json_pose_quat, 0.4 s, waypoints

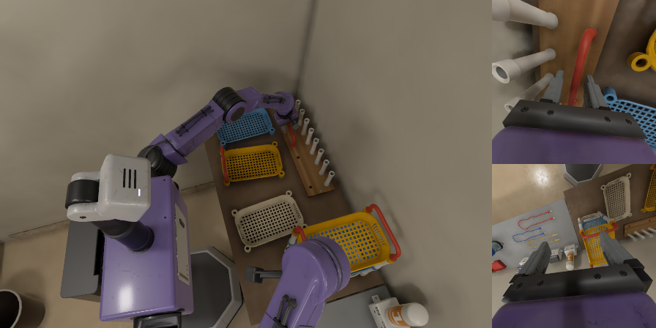R 390 -167 1398, 0 0 -100, 0 100 0, 94. L 588 552 896, 25 3 -97, -96 -12 -25, 41. Base. Camera 292 -225 2051, 5 47 -88, 99 -15 -2
{"right": {"position": [0.390, -0.167, 1.398], "rotation": [0.001, -0.001, 1.000, 0.001], "gripper": 0.094}, "left": {"position": [0.588, 0.552, 0.896], "rotation": [0.096, -0.744, 0.655, -0.085], "gripper": 0.041}, "base": [0.000, 0.000, 0.000]}

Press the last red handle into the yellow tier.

{"left": {"position": [0.589, 0.552, 0.896], "rotation": [0.100, -0.744, 0.656, -0.083], "gripper": 0.001}}
